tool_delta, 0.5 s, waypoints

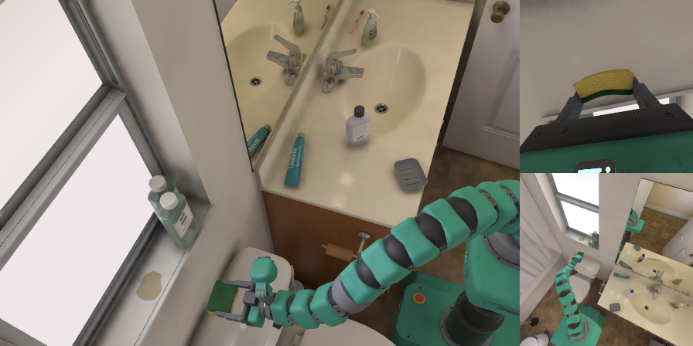R -242 1247 471, -92 27 28, -28 4 -96, 77. Camera 1759, -10 81 58, 99 12 0

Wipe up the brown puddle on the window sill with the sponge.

R384537507487499498499
